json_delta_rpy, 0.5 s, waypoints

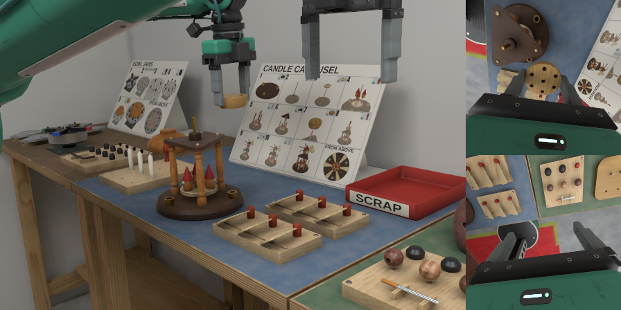R 498 -456 303, 0 0 -100, 0 -100 0, 110. L 630 -46 225, 1 0 -100, 100 8 1, 63. Base. Camera -12 -865 362, 59 77 -24, 78 -62 -6

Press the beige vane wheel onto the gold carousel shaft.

{"right": {"position": {"x": 0.0, "y": 0.0, "z": 0.1}, "rotation": {"roll": -0.1, "pitch": 0.0, "yaw": 0.0}}, "left": {"position": {"x": -80.9, "y": 27.2, "z": 4.8}, "rotation": {"roll": 0.1, "pitch": 0.6, "yaw": -9.4}, "grip": 0.48}}
